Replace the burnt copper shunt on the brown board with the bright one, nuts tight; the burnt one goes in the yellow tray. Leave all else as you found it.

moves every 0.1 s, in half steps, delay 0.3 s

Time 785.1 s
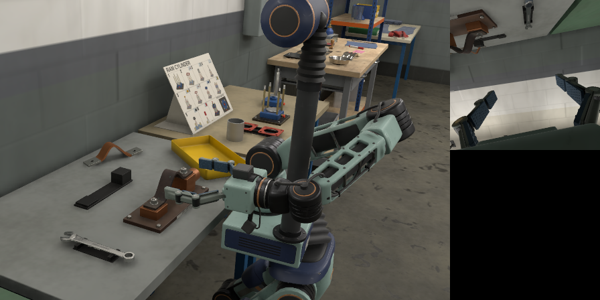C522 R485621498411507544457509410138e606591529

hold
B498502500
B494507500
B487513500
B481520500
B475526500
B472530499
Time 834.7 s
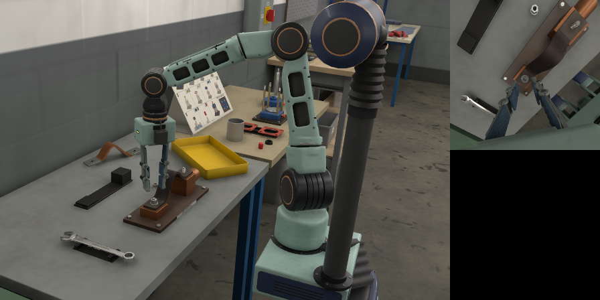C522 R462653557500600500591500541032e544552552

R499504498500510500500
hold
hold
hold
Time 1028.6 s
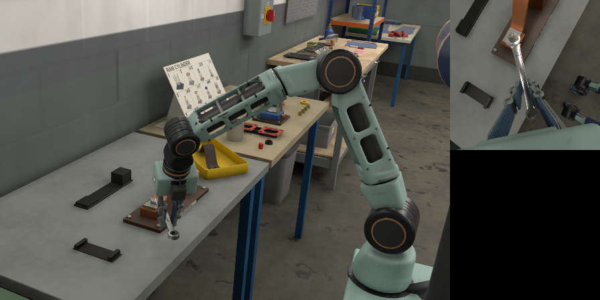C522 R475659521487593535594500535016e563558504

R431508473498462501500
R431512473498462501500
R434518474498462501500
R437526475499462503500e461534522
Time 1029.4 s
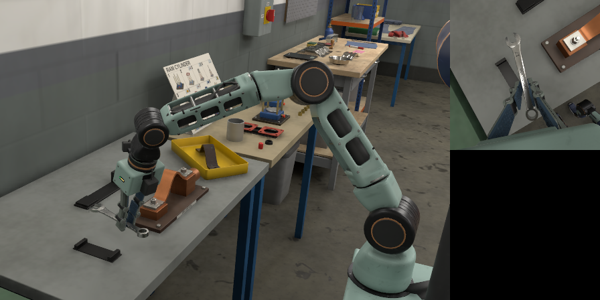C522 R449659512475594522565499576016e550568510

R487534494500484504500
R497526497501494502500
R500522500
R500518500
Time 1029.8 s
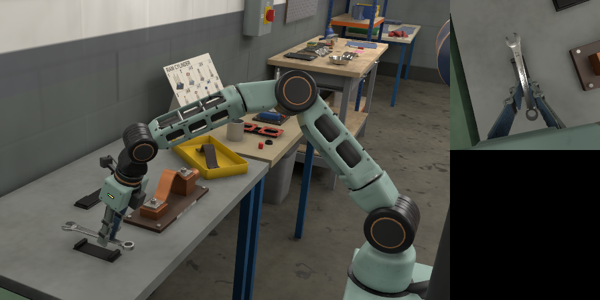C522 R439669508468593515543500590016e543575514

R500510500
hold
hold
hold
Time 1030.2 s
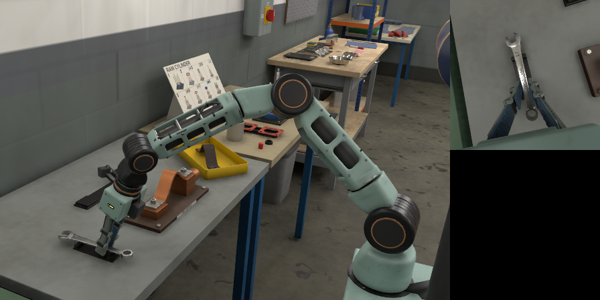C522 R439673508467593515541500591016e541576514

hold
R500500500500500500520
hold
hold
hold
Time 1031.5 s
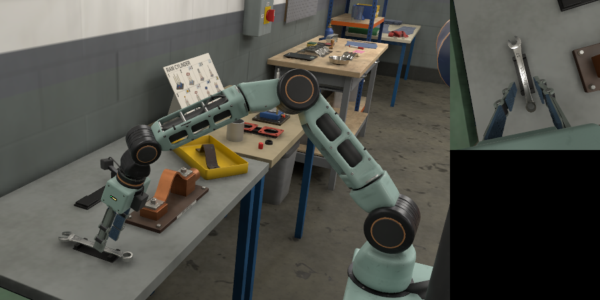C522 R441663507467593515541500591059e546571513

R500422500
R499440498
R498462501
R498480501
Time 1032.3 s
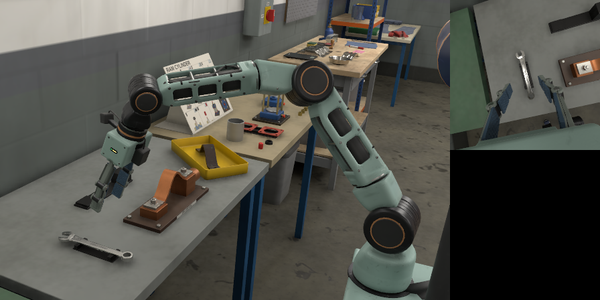C522 R442639507467593515541500591069e550567511

hold
R501502502
hold
hold
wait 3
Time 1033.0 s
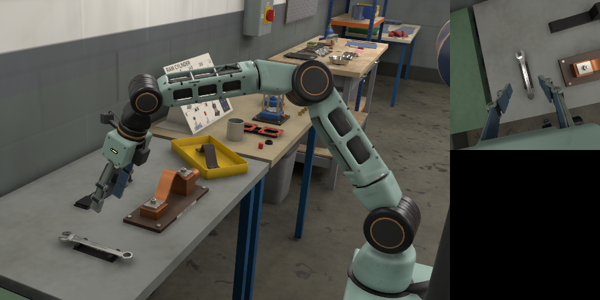C522 R442639507467593515541500591069e550567511

hold
hold
hold
hold
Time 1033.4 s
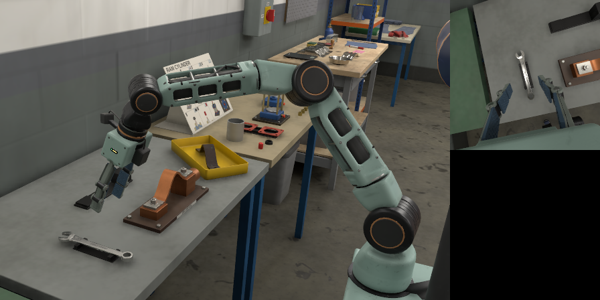C522 R442639507467593515541500591069e550567511

hold
hold
hold
hold
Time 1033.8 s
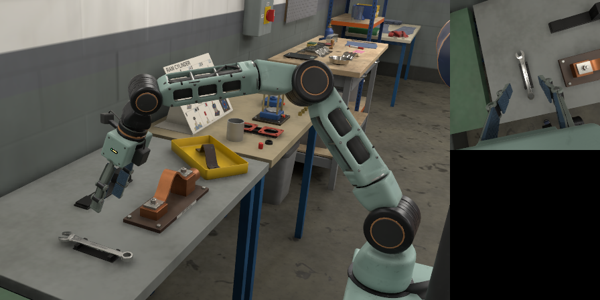C522 R442639507467593515541500591069e550567511

done
